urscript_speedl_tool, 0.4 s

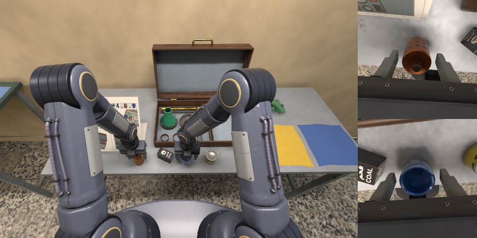R 37 742 345, 0 100 0, 100 0 1, 79. L -204 741 348, 0 100 0, 100 0 0, 67. Base. Head 0 52. Camera 800, 0 79 62, 100 0 0

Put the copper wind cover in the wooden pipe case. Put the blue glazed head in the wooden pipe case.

speedl(in_tool([0.002, 0.002, -0.001, 0.00, 0.00, 0.00]), a=5) # right
rq_move(81) # right
speedl(in_tool([0.000, -0.001, -0.001, 0.00, 0.00, 0.00]), a=5) # left
rq_move(109) # left
set_base([0.000, 0.000, 0.000])
set_head([0.00, 0.00])
